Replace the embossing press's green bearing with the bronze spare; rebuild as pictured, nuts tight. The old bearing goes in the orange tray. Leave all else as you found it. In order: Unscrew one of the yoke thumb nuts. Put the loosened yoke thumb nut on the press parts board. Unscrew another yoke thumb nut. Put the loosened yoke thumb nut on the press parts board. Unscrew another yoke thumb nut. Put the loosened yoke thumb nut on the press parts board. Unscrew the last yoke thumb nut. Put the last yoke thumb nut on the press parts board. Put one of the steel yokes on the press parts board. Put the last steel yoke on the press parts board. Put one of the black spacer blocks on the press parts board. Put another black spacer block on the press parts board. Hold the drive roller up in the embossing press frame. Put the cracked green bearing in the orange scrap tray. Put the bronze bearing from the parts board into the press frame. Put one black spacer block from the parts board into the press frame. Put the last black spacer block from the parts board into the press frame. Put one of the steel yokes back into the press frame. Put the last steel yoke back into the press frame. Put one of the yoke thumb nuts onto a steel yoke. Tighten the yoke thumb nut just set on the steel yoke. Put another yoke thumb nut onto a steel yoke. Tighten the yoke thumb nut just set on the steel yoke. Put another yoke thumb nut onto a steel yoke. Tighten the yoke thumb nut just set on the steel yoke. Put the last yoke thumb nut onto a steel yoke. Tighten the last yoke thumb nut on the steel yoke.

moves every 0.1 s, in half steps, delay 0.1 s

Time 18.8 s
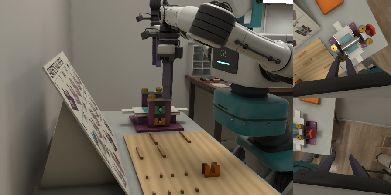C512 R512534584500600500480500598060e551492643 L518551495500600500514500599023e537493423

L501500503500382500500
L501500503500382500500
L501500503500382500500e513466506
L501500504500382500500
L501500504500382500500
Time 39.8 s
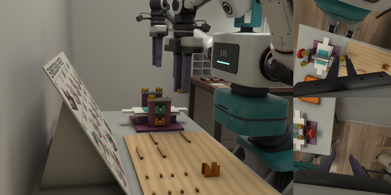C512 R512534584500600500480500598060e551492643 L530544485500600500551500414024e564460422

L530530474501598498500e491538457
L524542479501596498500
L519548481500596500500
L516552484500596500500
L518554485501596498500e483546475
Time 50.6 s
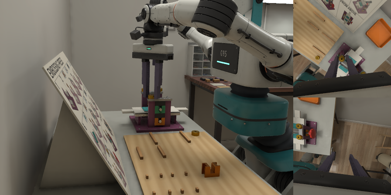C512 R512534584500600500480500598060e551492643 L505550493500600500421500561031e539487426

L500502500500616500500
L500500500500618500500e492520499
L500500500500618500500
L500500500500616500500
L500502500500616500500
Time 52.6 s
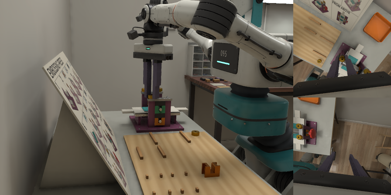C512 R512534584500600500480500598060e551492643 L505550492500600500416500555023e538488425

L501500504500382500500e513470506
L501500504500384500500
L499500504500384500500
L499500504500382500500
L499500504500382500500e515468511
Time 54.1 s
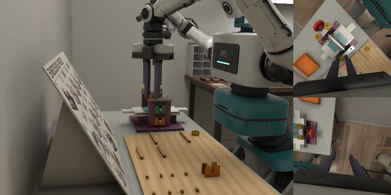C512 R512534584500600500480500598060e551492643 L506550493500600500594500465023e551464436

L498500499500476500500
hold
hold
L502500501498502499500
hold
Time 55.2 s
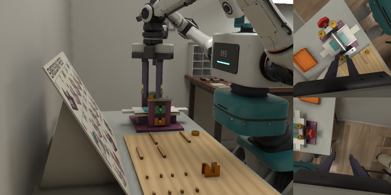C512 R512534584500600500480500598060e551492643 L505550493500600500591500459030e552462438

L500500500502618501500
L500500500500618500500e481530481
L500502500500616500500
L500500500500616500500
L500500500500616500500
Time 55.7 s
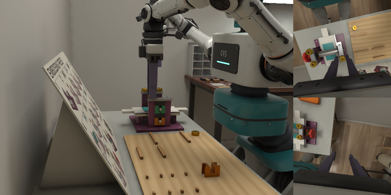C512 R512534584500600500480500598060e551492643 L505550493500600500502500400030e546472431

L500500500500616500500e487526487
L500500500500618500500
L500500500500618500500
L500502500500616500500
L500502500500616500500e490524492
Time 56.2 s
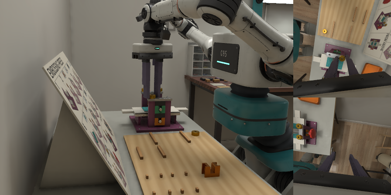C512 R512534584500600500480500598060e551492643 L505550493500600500411500455030e542480427

L500500500501616498500
L500498500500618500500
L500500500500618500500
L500502500500616500500e491522497
L499502502500616500500
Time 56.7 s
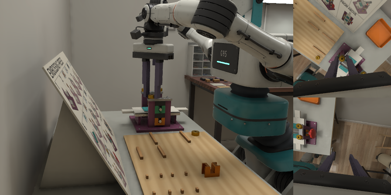C512 R512534584500600500480500598060e551492643 L505550493500600500421500561030e539488425

L500500500500618500500
L500500500500618500500
L500500500500616500500e493516502
L500500500500616500500
L502500501498618499500
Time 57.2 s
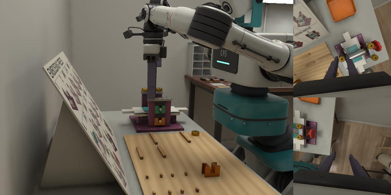C512 R512534584500600500480500598060e551492643 L505550493500600501521499598030e536494425

L500500500500610500469
L500500500500566500500
L500500500500522500500
hold
L500500500500492500500
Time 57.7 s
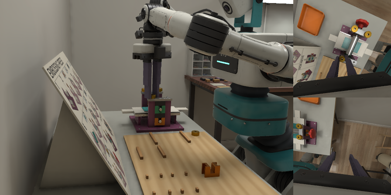C512 R512534584500600500480500598060e551492643 L505550493500600500575499566023e535498425

L500500500500450500500e504486499
L500500500500404500500
L500500500500386500500
L501500503498384499500
L501500503498382499500e509474503
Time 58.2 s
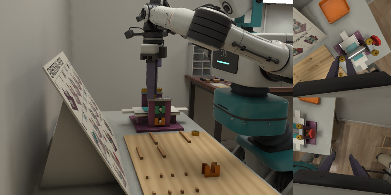C512 R512534584500600500480500598060e551492643 L505550493500600500514500599023e536495425

L501500503500382500500
L501500503500384500500
L501500503500384500500
L501500503500382500500e509472505
L501500504500382500500
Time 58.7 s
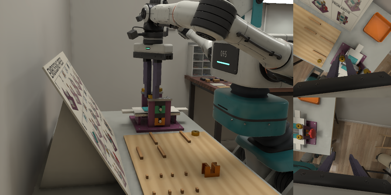C512 R512534584500600500480500598060e551492643 L505550492500600500416500555023e538489425

L501500504500384500500
L499500504500384500500e512472508
L499500504500384500500
L499500504500382500500
L499500504500382500500
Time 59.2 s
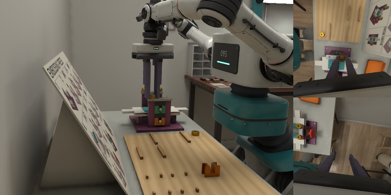C512 R512534584500600500480500598060e551492643 L506550492500600500414500448023e542481427

L499500504500384500500e514466513
L499500504500384500500
L497500503500382500500
L497500503500382500500
L497500501499382502500e520466522
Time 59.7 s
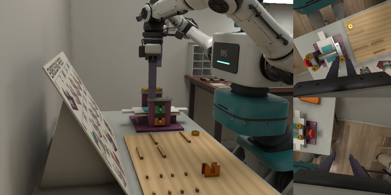C512 R512534584500600500480500598060e551492643 L506550493501600500510500400023e545473430

L497500501499384502500
L497500501500384500500
L497500501498382499500e521464530
L497500501498390499510
L497500501498432499508
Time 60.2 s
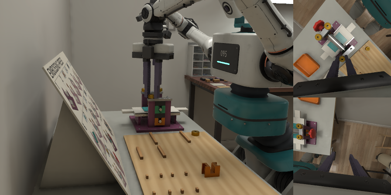C512 R512534584500600500480500598060e551492643 L506550493500600501594500465023e551464436

hold
hold
L502500501500500500500
hold
hold
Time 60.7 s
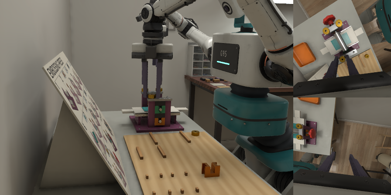C512 R512534584500600500480500598060e551492643 L505550493500600500599500485031e552462438

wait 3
L500500500500550500500
L500500500500600500500
L499500497500616500500
L501500498500618500500
L500500500500618500500e484528480
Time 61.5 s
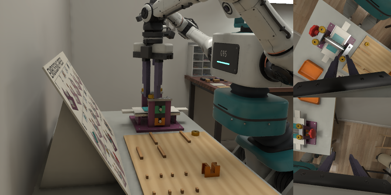C512 R512534584500600500480500598060e551492643 L505550493500600500573500431031e549467434

L500502500500616500500
L500502500500616500500
L500500500500618500500
L500500500502618501500e487528487
L500500500502616501500
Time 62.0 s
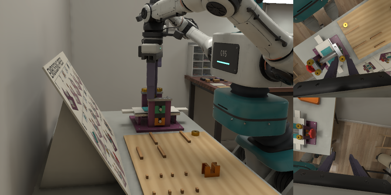C512 R512534584500600500480500598060e551492643 L505550493500600500469500405031e544476429

L500500500500616500500
L500500500500616500500
L500500500500616500500e487526494
L500502500500618500500
L500502500500618500500
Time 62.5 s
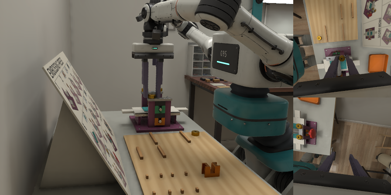C512 R512534584500600500480500598060e551492643 L505550493500600500401500486031e540484426

L500500500500616500500e490522499
L500500500500616500500
L500500500500618500500
L500500500500618500500
L500500500500616500500e493516502
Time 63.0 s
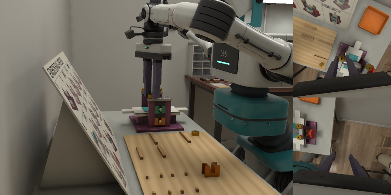C512 R512534584500600500480500598060e551492643 L505550493500600501445500584031e537491425

L500500500500616500500
L500500500499618502500
L500502500499618502500
L500500500500608500469
L500500500498566499500e497504503
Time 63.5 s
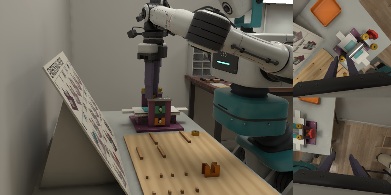C512 R512534584500600500480500598060e551492643 L505550493500600501552500585031e535497425

L500500500498522499500
L500500500500504500500
L500500500500492500500
L500500500500450500500
L500500500500404500500
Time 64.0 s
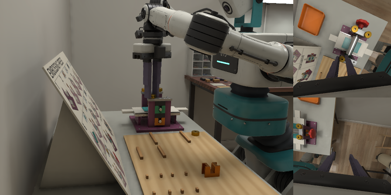C512 R512534584500600500480500598060e551492643 L505550493500600500574500568023e535497425

L502500501500386500500
L502500501500384500500e508476501
L501500503500384500500
L501500503500382500500
L501500503500382500500e509474503
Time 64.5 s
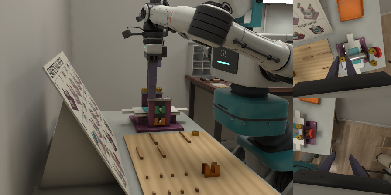C512 R512534584500600500480500598060e551492643 L505550493500600500480500598023e537493425

L501500503500384500500
L501500503500384500500
L501500504500382500500
L501500504500382500500e510472508
L501500504500384500500
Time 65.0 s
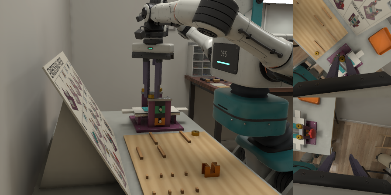C512 R512534584500600500480500598060e551492643 L505550492500600500403500524023e539486425

L499500504500384500500
L499500504500384500500e511470510
L499500504500382500500
L499500504500382500500
L497500503500384500500e516468514
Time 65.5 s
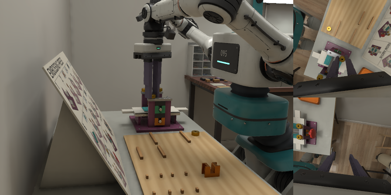C512 R512534584500600500480500598060e551492643 L506550492500600500437500423023e543478428

L497500503500384500500
L497500503499382502500
L497500503499382502500
L497500501499384502500
L497500501499384502500e523462527
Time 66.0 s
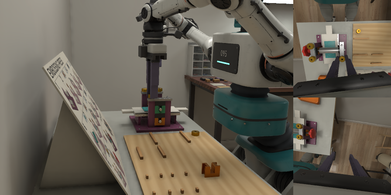C512 R512534584500600500480500598060e551492643 L506550493501600500542500409023e547470431

L497500501499382502500
L497500501498390499510
L498500499500432500507
hold
hold
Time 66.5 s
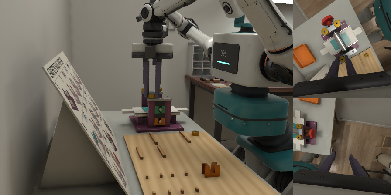C512 R512534584500600500480500598060e551492643 L506550493500600501599500483023e552462437

hold
hold
hold
hold
L500500500500548500500
L500500500500596500500
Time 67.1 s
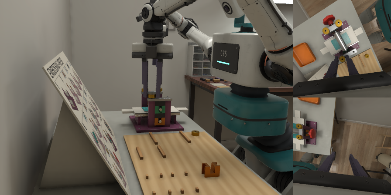C512 R512534584500600500480500598060e551492643 L505550493500600500598500479030e552462437

L500500500500612500500
L500500500500612500500
L500500500500612500500e484528484
L500500500500612500500
L500500500500614500500
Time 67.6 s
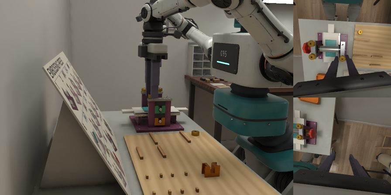C512 R512534584500600500480500598060e551492643 L505550493500600500529500404030e547470431

L500500500500614500500
L500502500500612500500
L500502500502612501500e489524490
L500500500502612501500
L500500500500614500500
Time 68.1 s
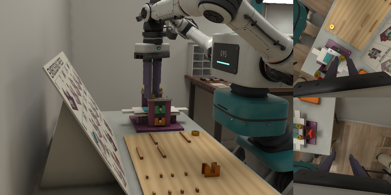C512 R512534584500600500480500598060e551492643 L505550493500600500429500430030e543479428

L500500500500614500500
L500500500500612500500
L500500500500612500500e491520497
L500500500500612500500
L500500500500614500500
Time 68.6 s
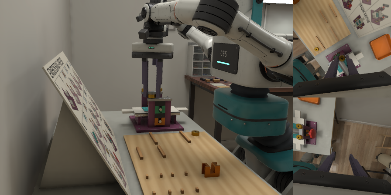C512 R512534584500600500480500598060e551492643 L505550493500600500405500531030e539486426

L500502500500614500500
L500502500500612500500e492518499
L500500500500604500469
L500500500500566500500
hold
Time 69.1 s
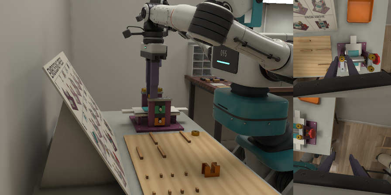C512 R512534584500600500480500598060e551492643 L505550493500600500476500597030e537492425

hold
L499500502500492500500
L499500502500452500500
L499500502500408500500
L499500502500388500500e509474503
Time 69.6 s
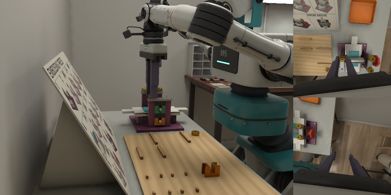C512 R512534584500600500480500598060e551492643 L505550493500600500456500590024e537492425

L499500502500386500500
L499500502500386500500
L499500502498386499500
L499500502498386499500e512470508
L499500502500386500500
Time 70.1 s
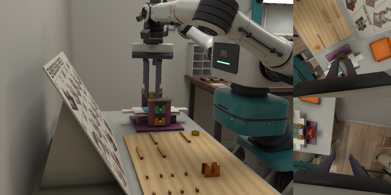C512 R512534584500600500480500598060e551492643 L505550493500600500400500503024e539486426

L499500502500386500500
L499500502500386500500
L499500502500386500500e514470509
L499500502500386500500
L499500502500386500500
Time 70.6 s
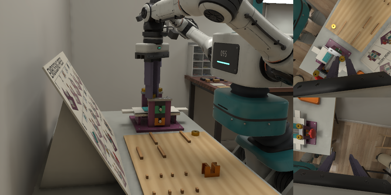C512 R512534584500600500480500598060e551492643 L506550493500600500451500413024e543478428

L499500502500386500500
L499500502500386500500e519466519
L499500502500388500500
L499500502500388500500
L499500502500386500500
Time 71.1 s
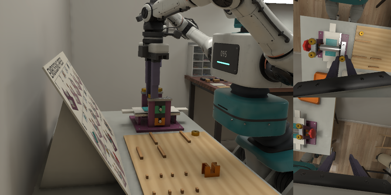C512 R512534584500600500480500598060e551492643 L506550493500600500555500416024e547470431

L499500502500386500500
L499498502500396500500
L499496502500436500500
L499494502500478500500e507486511
L499494502
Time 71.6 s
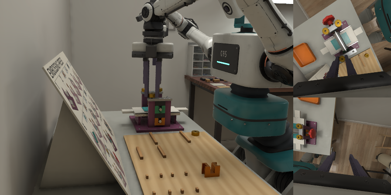C512 R512534584500600500480500598060e551492643 L505549493500600500599500484024e552463437

hold
L501500498
hold
hold
hold
L506480496500510500500
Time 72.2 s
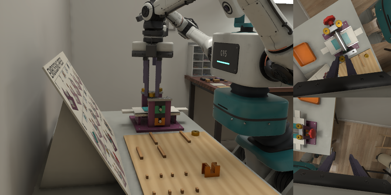C512 R512534584500600500480500598060e551492643 L505549493500600500599500484024e552462437

L515464488500524500500
L534474475500556500500
L551492460498584499500
L558502454500596500500
L557506456501600498500
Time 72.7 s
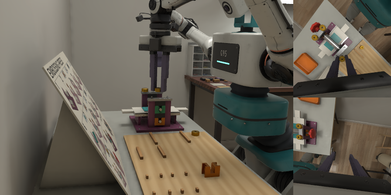C512 R512534584500600500480500598060e551492643 L512544487500600500584500446024e557462428

L556516460499600497500
L551526462498598499500e517534444
L548536464500598500500e515538448
L546544465501600498500e511546449
L543550466501600498500e510548453
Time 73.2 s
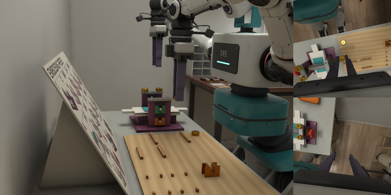C512 R512534584500600500480500598060e551492643 L527549476500600500505500400024e562472410

L543550468500598500500
L543550468500598500500
L543548468498596499500
L536540474498582499500e517536468
L528530480500562500500e518524479
